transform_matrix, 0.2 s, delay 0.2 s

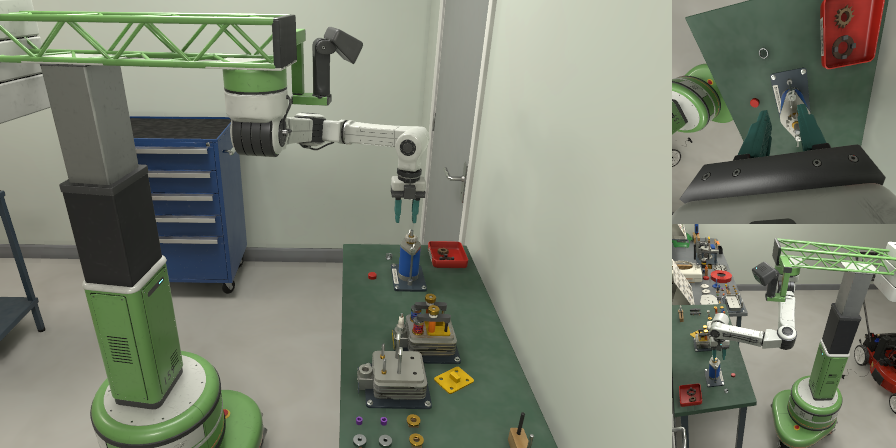R 682 250 186, 0 0 -100, 99 14 0, 38. Base. Camera 694 -1088 807, -15 89 -44, 99 16 0
matrix: -0.142 0.990 -0.004 0.682 0.990 0.142 -0.003 0.250 -0.002 -0.004 -1.000 0.186; gripper: 0.038
base: 0.000 0.000 0.000

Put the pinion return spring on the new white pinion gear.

matrix: -0.142 0.990 -0.004 0.644 0.990 0.142 -0.003 0.313 -0.003 -0.005 -1.000 0.123
